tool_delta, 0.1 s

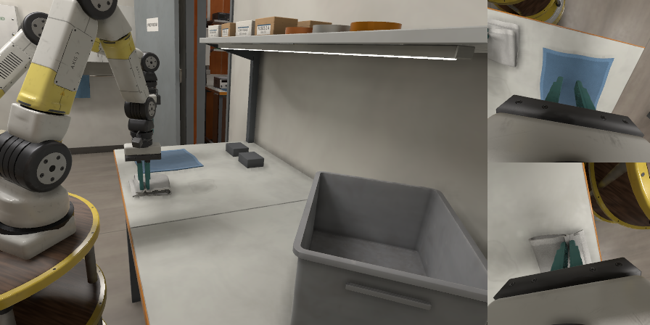R -310 444 985, 0 100 0, -94 0 -34, 7. L -367 319 1271, 0 100 0, -39 0 92, 30. Camera 473, 2 33 94, 100 -6 0

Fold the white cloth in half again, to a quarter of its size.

R501496488500500500499 L500500500
